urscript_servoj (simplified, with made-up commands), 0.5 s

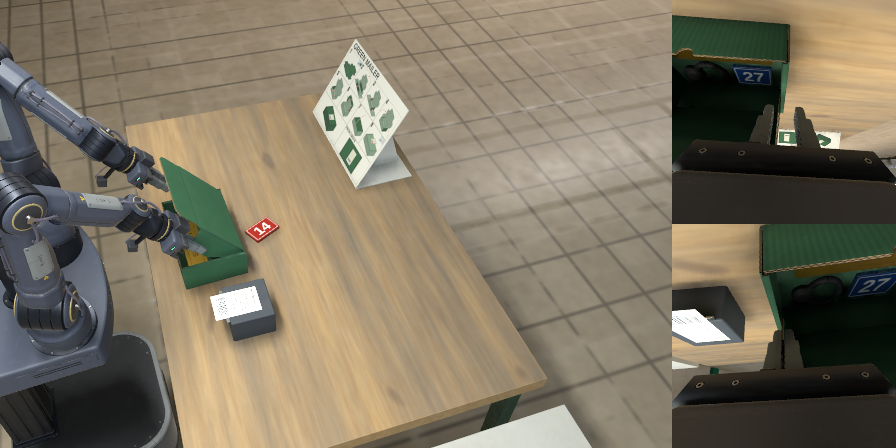R joints -69 15 -44 131 -70 24 87, 426 -111 131, 64 -1 -77, 4 100 2, 2. L joints -47 0 -18 135 -67 35 73, 392 140 150, 62 0 -79, 3 100 2, 26. Torso joints 430. Base. Camera 294 -1240 1350, 29 64 -72, 92 -38 3
right: servoj([-1.2063, 0.2666, -0.7603, 2.2856, -1.2232, 0.4271, 1.5183])
right: rq_move(250)
left: servoj([-0.8133, 0.0040, -0.3132, 2.3579, -1.1642, 0.6121, 1.2786])
left: rq_move(194)
set_torso([0.430])
set_base([0.000, 0.000, 0.0000])

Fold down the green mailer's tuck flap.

right: servoj([-1.1992, 0.2650, -0.7539, 2.2833, -1.2023, 0.4293, 1.4970])
right: rq_move(255)
left: servoj([-0.8922, -0.0944, -0.8369, 2.0865, -0.1180, 0.8237, 0.0965])
set_base([0.000, 0.000, -0.0001])
